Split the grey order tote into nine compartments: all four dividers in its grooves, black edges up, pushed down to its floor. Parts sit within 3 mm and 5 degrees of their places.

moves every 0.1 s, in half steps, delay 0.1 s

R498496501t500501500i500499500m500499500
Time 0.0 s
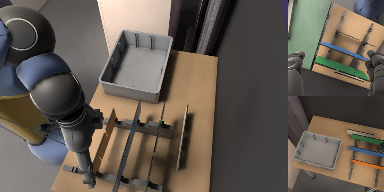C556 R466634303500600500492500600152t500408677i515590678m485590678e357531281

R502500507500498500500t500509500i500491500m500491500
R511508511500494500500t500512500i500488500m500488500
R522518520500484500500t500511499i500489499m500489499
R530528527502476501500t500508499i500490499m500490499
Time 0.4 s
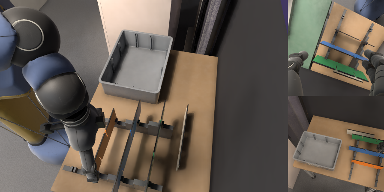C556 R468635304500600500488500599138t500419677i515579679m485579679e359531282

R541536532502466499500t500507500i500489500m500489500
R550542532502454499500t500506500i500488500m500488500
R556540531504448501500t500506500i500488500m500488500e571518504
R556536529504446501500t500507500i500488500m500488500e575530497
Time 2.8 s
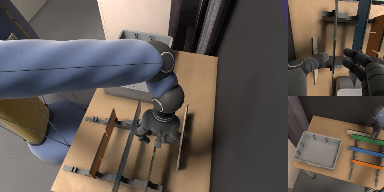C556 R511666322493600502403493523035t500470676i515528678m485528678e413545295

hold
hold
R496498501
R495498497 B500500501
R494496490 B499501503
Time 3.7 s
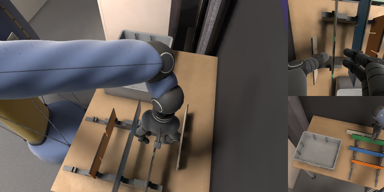C556 R511666321493600502403492523035t500470676i515528678m485528678e412545294

R480498459500506500500 B498504513
R479498453498506499500 B497505515
R477496446498506499500 B497505517
R474496443500506500500 B497506518
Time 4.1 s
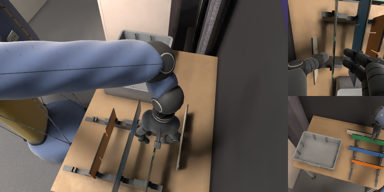C556 R511666321493600502403493523035t500470676i515528678m485528678e412547295

R473496439500508500500 B496506520
R471496437498508501500 B496506521
R471496430498508501500e476518465 B496507522
R471498430500510500500e473522462 B496507522
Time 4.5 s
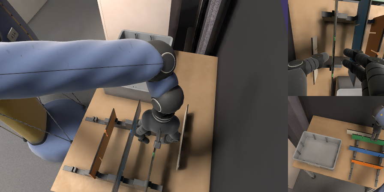C556 R511666322493600502403493523035t500470676i515528678m485528678e412548296

R468498427500510500500e470518463 B496507523
R468496427498508499500e471516468 B496507524
R470496428498508499500e473516468 B495508523
R468496427498510501500e473518468 B495508523
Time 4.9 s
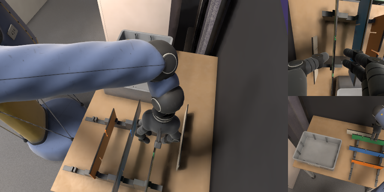C556 R511666322493600502403493523035t500470676i515528678m485528678e411552296

R466494427498510501500e473516468 B496507524
R470496428498508499500e473516470 B496507523
R473498429500508500500 B496507522
R470496434499508502500 B496507522
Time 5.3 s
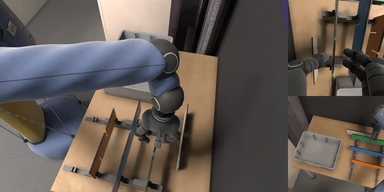C556 R511666322493600502403493523035t500470676i515528678m485528678e410555298

R471496438498508501500 B496506520
R474496441498508499500 B496506519
R476496444498508499500 B497506518
R478498451498506501500 B497505516
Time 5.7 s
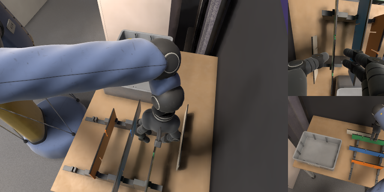C556 R511666322493600503403493523035t500470676i515528678m485528678e410557300

R483498456498506501500 B497504514
R483496462 B498504512
R484496467500504500500 B498503511
R486496474 B498503509
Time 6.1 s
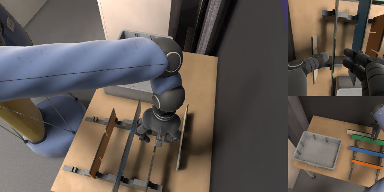C556 R511666323493600502403492523035t500470676i515528678m485528678e410559302

R489496480500502500500 B499502507
R490496489498502499500 B500501504
R495498495
hold
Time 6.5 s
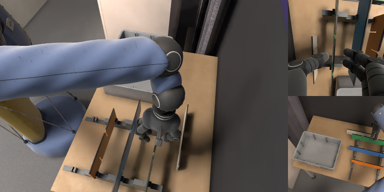C556 R511666323493600502403493523035t500470676i515528678m485528678e410559303

hold
R496498501t500501500i500499500m500499500
R498508499t500502500i500498500m500498500e509498506
R499522498t500507498i500494498m500494498e510488515
R499536498501502498500t500504500i500495500m500495500e510488515
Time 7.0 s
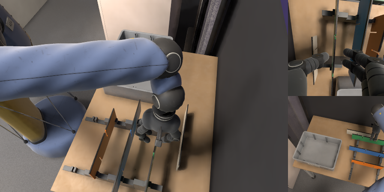C556 R511667322493600502403493523034t500471676i515527678m485527678e410559304

R498542499t500504500e511496511
R496542499t500502501i500497501m500497501e514512502
R496534499t500503500i500496500m500496500
R496524501t500504500i500495500m500495500
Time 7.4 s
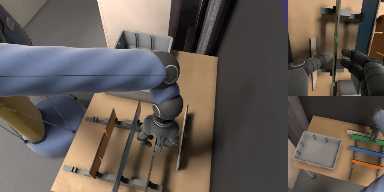C556 R512677322493600502403493524023t500476676i515522678m485522678e412557306

R498514501t500504500i500495500m500495500
R498504501t500504500
R498498501500500500500t500504499i500497499m500497499
Rt500509497i500493498m500493498
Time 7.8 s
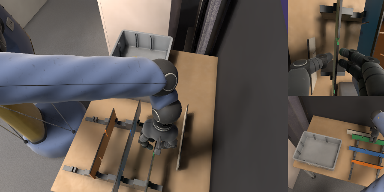C556 R512681322493600502403493523013t500481676i515517678m485517678e412559305

Rt500501500i500499500m500499500
Rt500506498i500495498m500495498
Rt500500502i500498501m500498501
Rt500501502
Rt500499501i500501501m500501501
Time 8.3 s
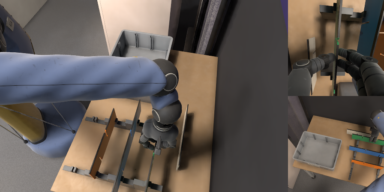C556 R512681322493600502403493523002t500487675i515512677m485512677e412559305

Rt500508496i500495497m500495497
Rt500516491i500488494m500488494
Rt500518490i500486493m500486493
Rt500518491i500486494m500486494
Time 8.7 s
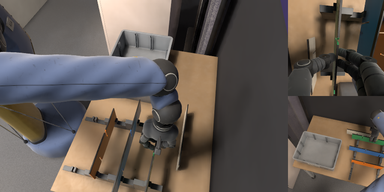C556 R512681322493600502403493523000t500489675i515511676m485511676e412559305

Rt500517492
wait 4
R497496503
hold
hold
hold
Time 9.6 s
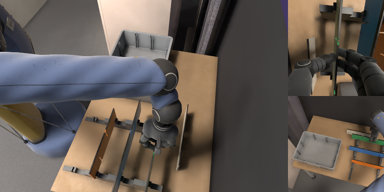C556 R512681322493600502403493523000t500489674i515510676m485510676e412559305

R496480501
R496462501
R498446501
R497438505
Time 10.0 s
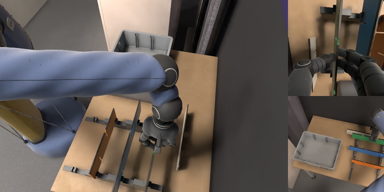C556 R511676322493600502403493524000t500490674i515510676m485510676e411557306

R490438516
R482444530e491458527
R471454556e487450532
R461462578e485466519
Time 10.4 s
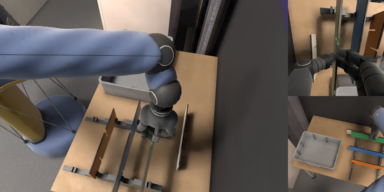C556 R509664327493600502403493523000t500489674i515510676m485510676e408549310

R455474592502500501500e486486505
R456484594
R459490599
R461494601
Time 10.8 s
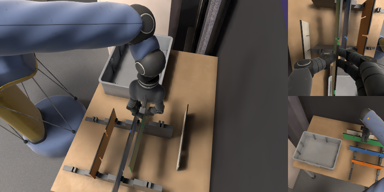C556 R500660347493600502403493523000t500490674i515510676m485510676e403543312

R461496601504500501500
R463498602
R465500602
R466502605
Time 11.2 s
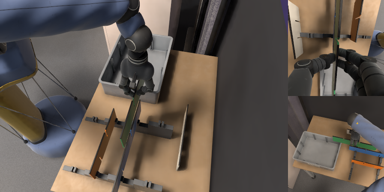C556 R492659369493600502403493523000t500490674i515510676m485510676e404542314

R468502605504500499500
R470504604e535516509
R470504604e541516515
R474506605
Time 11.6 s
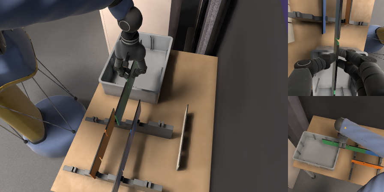C556 R486661391494600503403493523000t500490674i515510676m485510676e410542318

R476506607
R478506608504500499500
R480506606
R481508605
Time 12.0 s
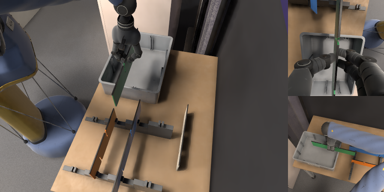C556 R481663415494600503403494523000t500490674i515510676m485510676e420539328

R484510606504502501500
R486510606
R489512605504500499500
R492516601e558520555
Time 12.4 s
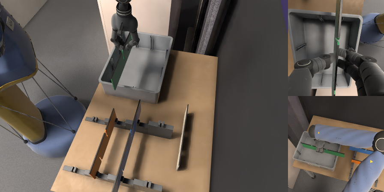C556 R478666437494600504403493524000t500490674i515510676m485510676e429536344

R495520588e570548533
R499522566e569564514
R498522539e551556501
R497520518e532542496
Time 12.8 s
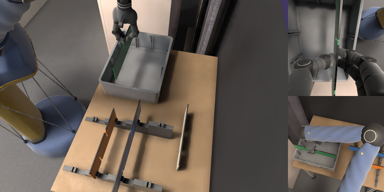C556 R478671454494600505403493523000t500490674i515510676m485510676e443542354

R496510507
R497502503502500501500
R497496503
hold
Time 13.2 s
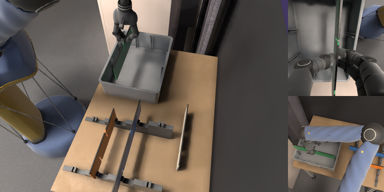C556 R478673456494600506403493523000t500490674i515510676m485510676e447547354

R498498501
R494504500
R490512499499500502500
R492516500
R496516499
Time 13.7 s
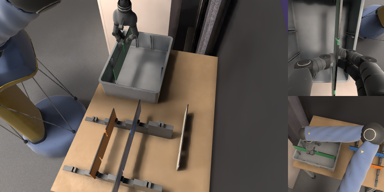C556 R477675456493600506403492523000t500490674i515510676m485510676e447548354

R498514499
R498510501
R496508499
R495508497
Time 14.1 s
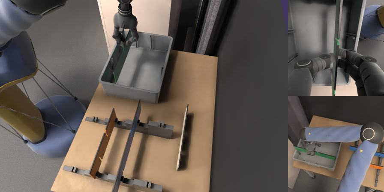C556 R477678456493600506403491523000t500490674i515510676m485510676e449549355

R495508497
R497508497
R497508497
R496508499
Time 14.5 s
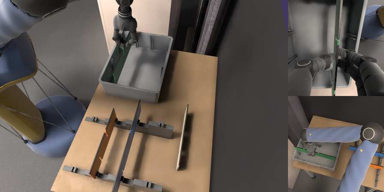C556 R477681455493600506403492523000t500490674i515510676m485510676e449550354

R498510501498500499500
R497514503
R497518505498500501500
R499520504498500501500
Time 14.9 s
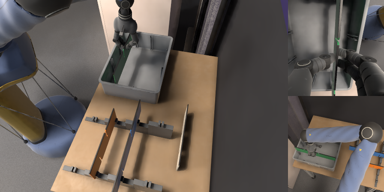C556 R477684455493600505403492523000t500490674i515510676m485510676e451551356

R499526504498500499500
R499530504496500499500
R497532503e523522516
R497532503
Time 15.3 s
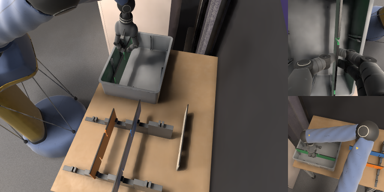C556 R477690455492600502403492524000t500490674i515510676m485510676e454553360

R498534499500500500500
R496534499
R496534501
R498536501
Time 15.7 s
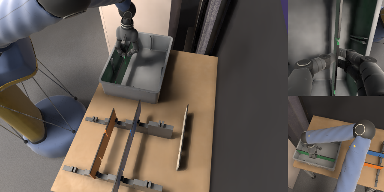C556 R477698456491600502403491524000t500490674i515510676m485510676e458557362

R498536501
R498530501
R496524501
R498516499
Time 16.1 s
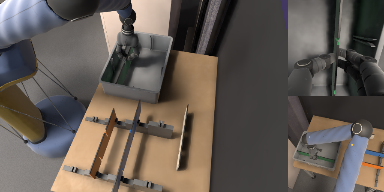C556 R477707456491600502403491524000t500490674i515510676m485510676e461561365

R498506499
Rt500515493i500485494m500485494
hold
hold
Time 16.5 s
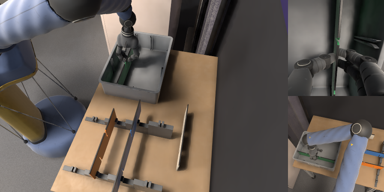C556 R477708456492600502403492524000t500490674i515510676m485510676e462562365

Rt500508497i500493497m500493497
R498502501t500501500i500500501m500501500
R498500501t500499500i500502500m500502500
Rt500497500i500502500m500502500
R496498499t500496500i500503499m500503500
R496492499t500491500i500509500m500509500
